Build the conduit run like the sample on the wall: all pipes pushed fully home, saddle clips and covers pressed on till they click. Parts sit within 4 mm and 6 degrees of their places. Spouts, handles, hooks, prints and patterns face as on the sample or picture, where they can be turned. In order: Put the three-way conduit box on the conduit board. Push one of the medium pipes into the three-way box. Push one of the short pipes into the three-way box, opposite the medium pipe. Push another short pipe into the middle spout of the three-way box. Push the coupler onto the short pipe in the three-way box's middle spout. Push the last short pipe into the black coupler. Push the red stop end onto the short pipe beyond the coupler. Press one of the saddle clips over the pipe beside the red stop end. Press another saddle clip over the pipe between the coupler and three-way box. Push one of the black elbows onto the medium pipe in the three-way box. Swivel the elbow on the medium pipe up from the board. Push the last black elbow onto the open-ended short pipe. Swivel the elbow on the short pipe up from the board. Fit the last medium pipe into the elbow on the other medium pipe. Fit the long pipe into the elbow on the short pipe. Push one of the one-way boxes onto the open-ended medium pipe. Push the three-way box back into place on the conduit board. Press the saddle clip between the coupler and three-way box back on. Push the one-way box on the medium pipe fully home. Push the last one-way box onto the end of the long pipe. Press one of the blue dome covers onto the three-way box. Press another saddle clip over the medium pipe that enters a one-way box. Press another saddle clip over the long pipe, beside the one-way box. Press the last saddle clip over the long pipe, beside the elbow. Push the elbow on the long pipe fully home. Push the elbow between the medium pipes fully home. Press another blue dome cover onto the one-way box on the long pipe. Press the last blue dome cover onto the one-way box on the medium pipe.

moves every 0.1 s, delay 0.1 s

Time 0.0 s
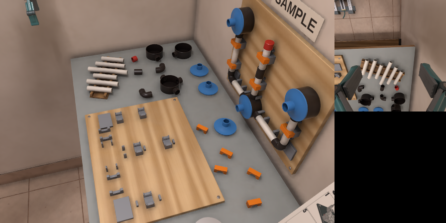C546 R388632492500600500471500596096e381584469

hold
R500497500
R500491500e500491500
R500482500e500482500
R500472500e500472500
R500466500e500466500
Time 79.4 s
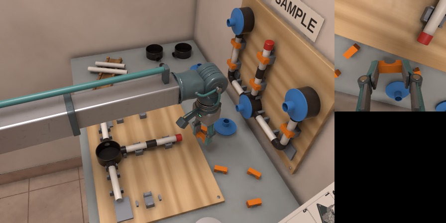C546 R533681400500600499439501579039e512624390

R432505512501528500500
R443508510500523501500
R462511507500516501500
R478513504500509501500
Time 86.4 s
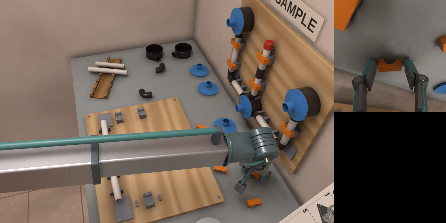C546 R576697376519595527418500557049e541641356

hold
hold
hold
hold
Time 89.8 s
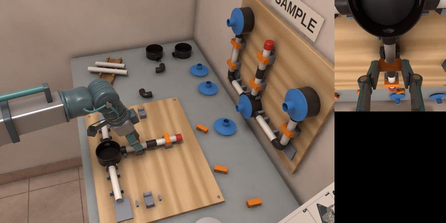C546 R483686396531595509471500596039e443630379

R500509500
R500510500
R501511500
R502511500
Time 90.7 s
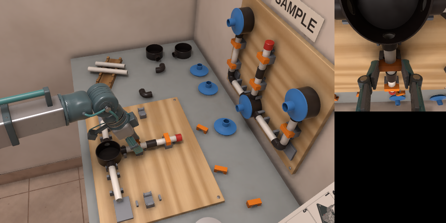C546 R482689396533594510471500596039e443633379

R501502500499500501513
R501501500
hold
hold
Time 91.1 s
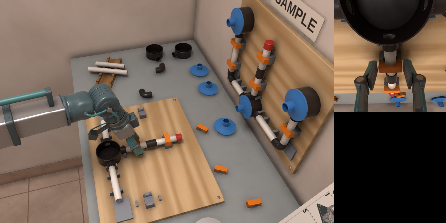C546 R483690396532594509471500596051e443633379

R499497500
R500492500
R500484501
R500478505500500501500
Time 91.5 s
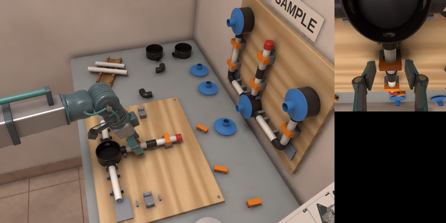C546 R483688396532594509471501596052e443633379

R501477512
R504481531500501503500
R507486550500502504486
R510492568499502506500
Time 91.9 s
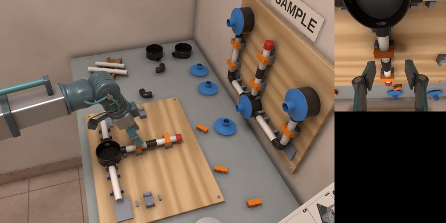C546 R483681401530595509471500596052e444626382

R512495578499502507500
R512498584499503508500
R512499586499503508500
R511500587499503508500
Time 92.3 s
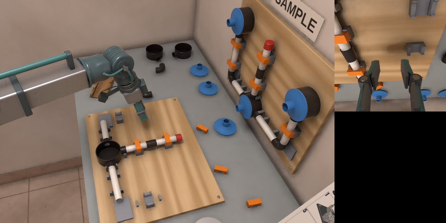C546 R486679426523597507474499597038e452624404

R511500586499502507500
R511501586499502507500
R512501586498503507500
R512500586498503508500
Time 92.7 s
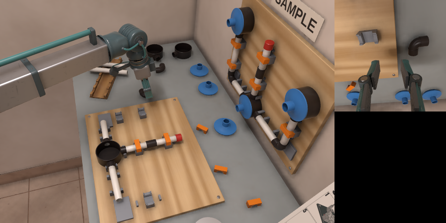C546 R489680454515599505477499597038e461623431

R512500586498503508500
R512502586499503508500
R511506585499502507500
R511514579499502507500
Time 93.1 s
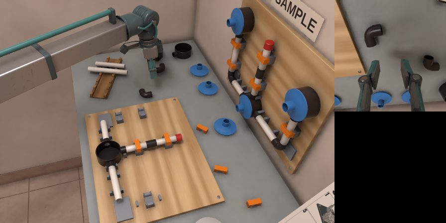C546 R493680481507600502480500598038e470623459

R509522570499502506500
R507526550499502504500
R504525530
R501517514
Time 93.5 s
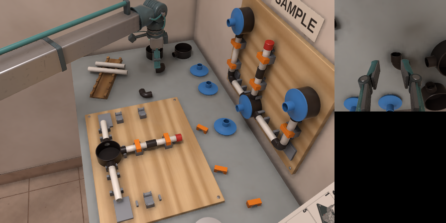C546 R495686503501600500483500598038e478627483

hold
R500503501
hold
hold
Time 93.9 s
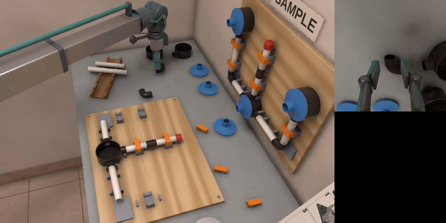C546 R495690505501600500483500599038e478631486

hold
R501504500500500501500
R501508500
R502515500
R501518500501499501500
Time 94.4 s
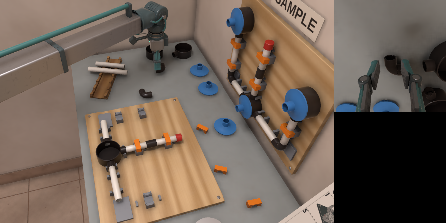C546 R495691505500600500483500599038e479632486

R501518499
R500515499
R500509500500500500500
hold
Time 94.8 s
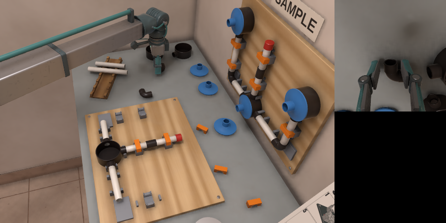C546 R496696504499600501482499598038e479637486

hold
R500500500500500500475
hold
hold
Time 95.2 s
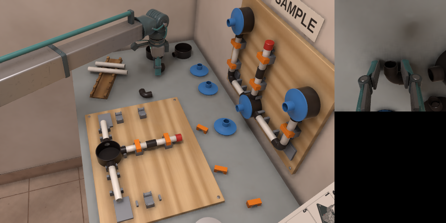C546 R496697505499600500482499598038e479638486

hold
hold
hold
hold
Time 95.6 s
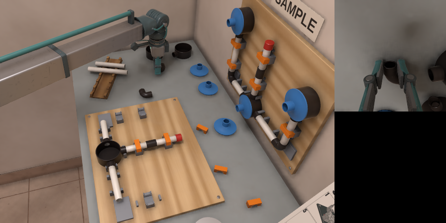C546 R496697504499600500482499598024e479638486

hold
R500492500
R500483497500501500500
R498470486500504500500
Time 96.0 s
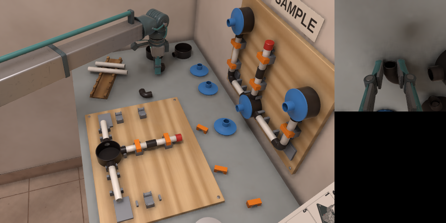C546 R496696505499600500482499598024e479638486

R496461471500508500500
R492463450500513500500
R489471434500517500500
R488482422499520500500
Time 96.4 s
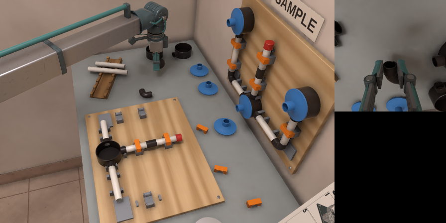C546 R494685495499600501491499600024e478628479

R487491417499522500500
R487496416499522500500
R487498415500522500500
R487498415500522500500
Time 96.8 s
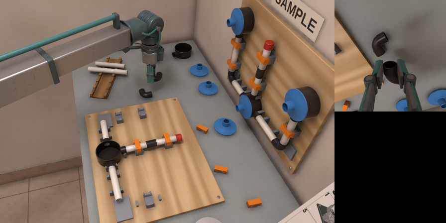C546 R491682468500600500515500599024e473624455

R487499415500523500500
R487499416499523500500
R487499416499522500500
R487499415499522500500
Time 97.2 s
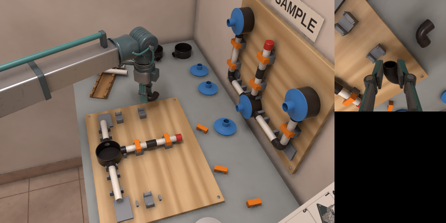C546 R487681441500600501539499592024e468624429

R487499415499522500500
R487499415500522500500
R487498416499522500500
R487498416499523500500
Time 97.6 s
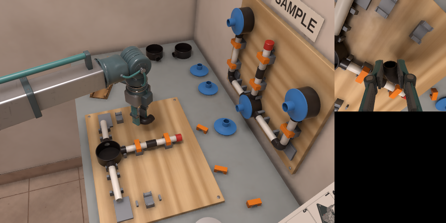C546 R484681414500600501560500580024e463623404

R487498415499523500500
R487499415500523500500
R487499415500522500500
R487500415500522500500
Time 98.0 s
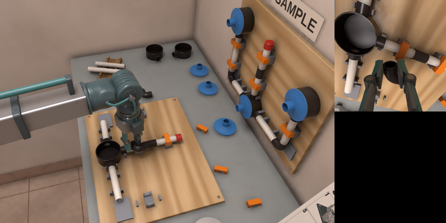C546 R480680387500600501579500562024e458623379

R487500416499522500500
R487502419499521500500
R488505426499520500500
R491510442499515500500
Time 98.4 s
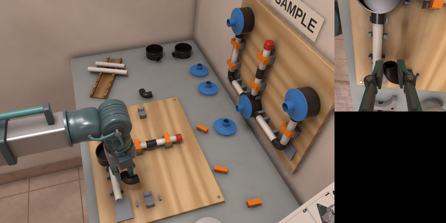C546 R477681360500600501591500541024e453623355

R494515460499511500500
R497519479
R499520491
R500515497
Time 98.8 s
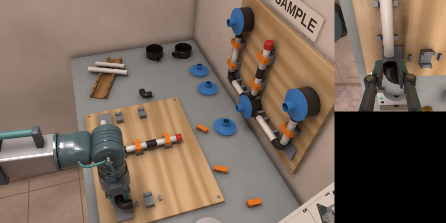C546 R475685347500600500595500530024e451626342

R500509499
hold
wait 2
R499502501
R499504502501501499500
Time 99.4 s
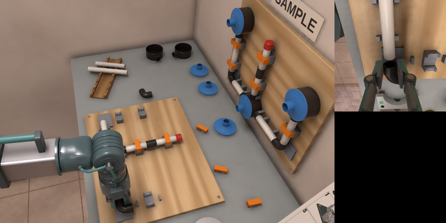C546 R475688346500600500595500530024e451629341

R499507502
R500508501
R500507501
R499505501
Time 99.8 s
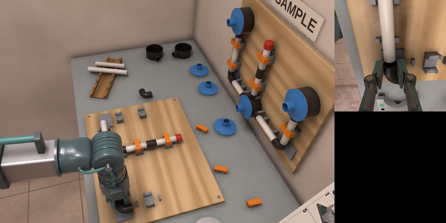C546 R475690347501600501596499529024e450631341

R499502503
R499501503
R499500505
R498500505
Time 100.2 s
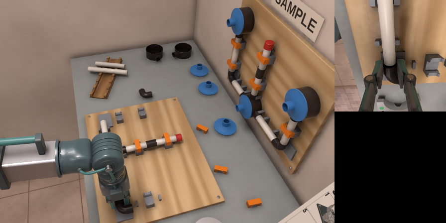C546 R475691348501600501596499529024e450632342

R498500507
R497500508
R498500507
hold
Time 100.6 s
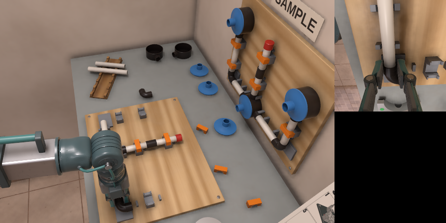C546 R474691349501600500596499529024e449632343

hold
hold
R498500506
R497501510
R495501513
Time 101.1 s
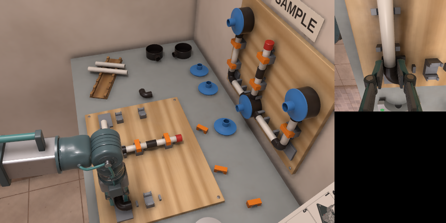C546 R474691350501600500596499529024e449632344

R495502513
R496501510
hold
hold
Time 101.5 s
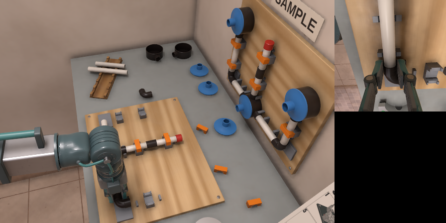C546 R473692352501600499596499529024e448632346

R499500504
R500500501
R500500500
R501500499502500499500
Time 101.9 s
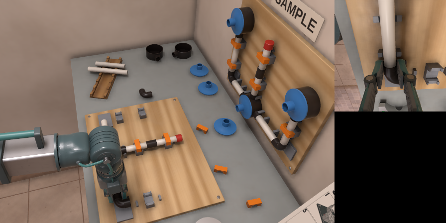C546 R472692352501600500596499529024e448632346

R500500499503500492500
R499500499506500483500
R497500499508500473500
R496499499509500468500
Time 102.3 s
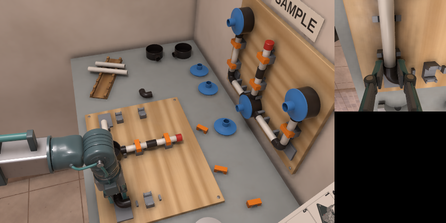C546 R472692352511599504595489529024e444632344

R496499498509500468500
R496499498508500472500
R498498499506500480500
R499498499504500487510
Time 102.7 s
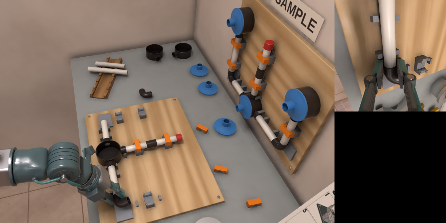C546 R471692351542590514586456526024e425636338

R500499500502500493508
hold
R499500500500500499500
R500500500499500502500
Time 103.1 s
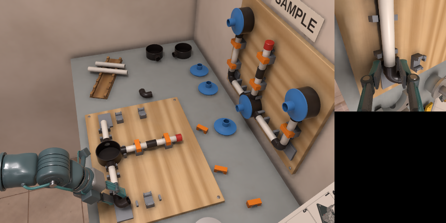C546 R471691351549586516582448525032e419638336

R501500500496500513500
R503501500493500525500
R504501501489500538500
R505500501487500545500
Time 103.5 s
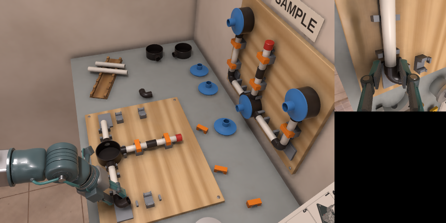C546 R471692351536593512589462527032e425636338

R504498501487500546500
R503498501488500541500
R502498501491500530500
R501498500494500519481
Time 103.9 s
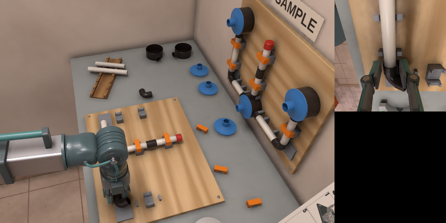C546 R473692352490599497595510529032e452632346

R500499500
hold
hold
hold
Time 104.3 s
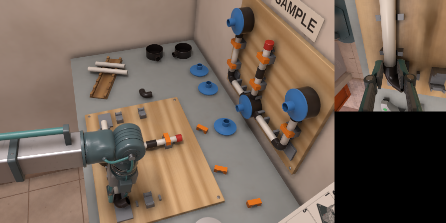C546 R473691352479597493593522528024e461633349

hold
R500500500501500498500
R499500500504500488500
R498500500507500475500
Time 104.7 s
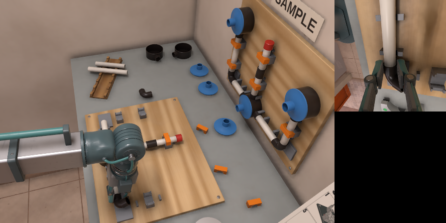C546 R473691352479598494593522528024e461633349

R497501499511500461500
R496501499513500454500
R496501499513500454500
R497501499512500460500
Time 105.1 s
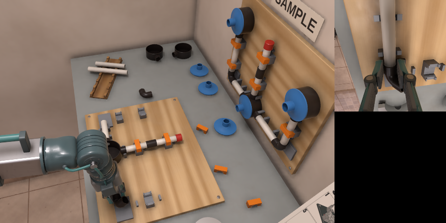C546 R472691351519598506594480529024e441632343

R498500499509500472500
R499500499505500483500
hold
R500499500501500496500
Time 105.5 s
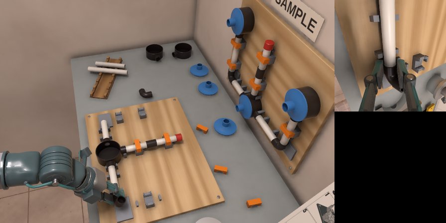C546 R471692351547587515583450525024e421637337

hold
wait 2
R500500500500500500513
hold
hold
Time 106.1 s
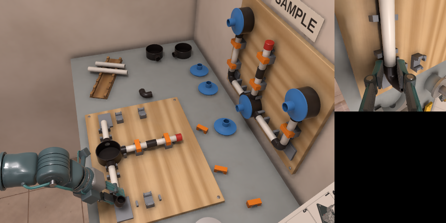C546 R471691351549586515582449525024e419638337

hold
hold
hold
R499500500
R497495499
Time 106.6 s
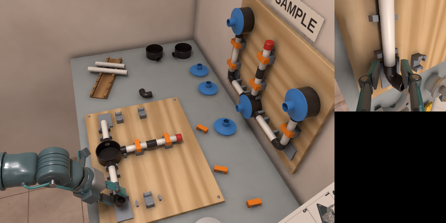C546 R471691351549586515582449525037e419638337

R495489499
R495480499
R497474502500499500500
R501475514497495500500
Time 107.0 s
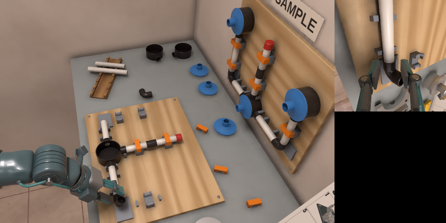C546 R470688351549586515582449525037e418636336

R505480529494490500500
R510487550489482501500
R514492567486476501500
R516496578484472502500
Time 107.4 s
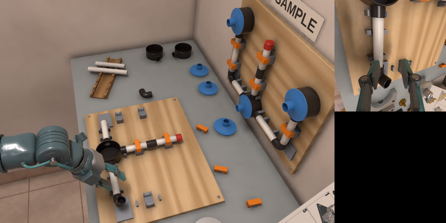C546 R471681361547587515578451539037e420630342

R517499583484470502500
R516500585484469502500
R517500586485469502500
R516500586485468502500
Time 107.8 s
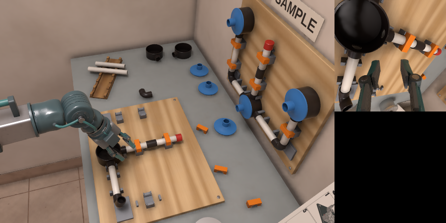C546 R476681387541590513561463570037e429628365

R517500586486468503500
R516500586486468503500
R516500586487468503500
R516500586487468503500
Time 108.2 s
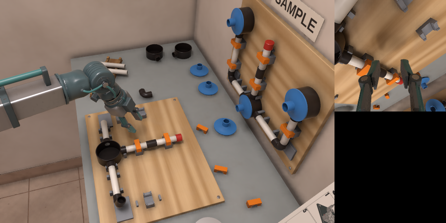C546 R481681415534593511533477592037e440626391

R517500586488467504500
R517502585489467504500
R517505584490467504500
R515511578491469503500
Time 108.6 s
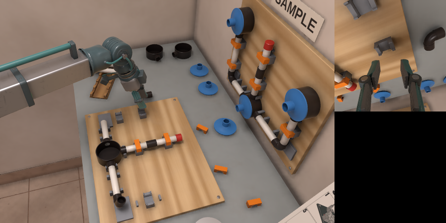C546 R486681442527596509498491600037e450625418

R513517570492473503500
R509521550494480502500
R506521532497488501500
R503515514499494501500
